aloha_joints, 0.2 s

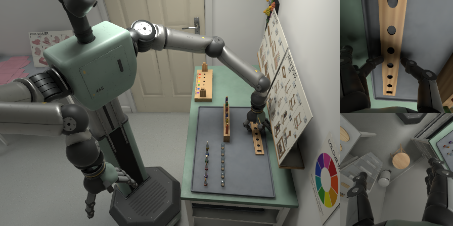R joints 138 44 -131 113 -74 29 61, 489 -273 423, 0 0 -100, 0 100 0, 126, tips 0 -75 145, 23 74 147, 0 74 147, -23 74 147. L joints 55 55 -79 55 -63 -5 126, 510 534 31, 0 0 -100, -77 -64 0, 35, tips 0 19 145, 23 -91 138, 0 -34 146, -23 -91 138. Torso joints 929. Base. Camera 932 -333 1114, -57 43 -70, 69 71 -12
[0.955, 0.967, -1.380, 0.959, -1.103, -0.092, 2.207, 0.28, 0.000, 0.019, 0.145, 0.023, -0.091, 0.138, 0.000, -0.034, 0.146, -0.023, -0.091, 0.138, 2.415, 0.763, -2.284, 1.966, -1.283, 0.503, 1.061, 1.00, 0.000, -0.075, 0.145, 0.023, 0.074, 0.147, 0.000, 0.074, 0.147, -0.023, 0.074, 0.147, 0.929, 0.000, 0.000, 0.000]

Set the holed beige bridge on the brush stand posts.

[0.948, 0.994, -1.372, 1.020, -1.099, -0.121, 2.235, 0.66, 0.000, 0.051, 0.145, 0.023, -0.103, 0.129, 0.000, -0.052, 0.147, -0.023, -0.102, 0.129, 2.416, 0.765, -2.284, 1.969, -1.283, 0.502, 1.062, 1.00, 0.000, -0.075, 0.145, 0.023, 0.074, 0.147, 0.000, 0.074, 0.147, -0.023, 0.074, 0.147, 0.930, 0.000, 0.000, 0.000]
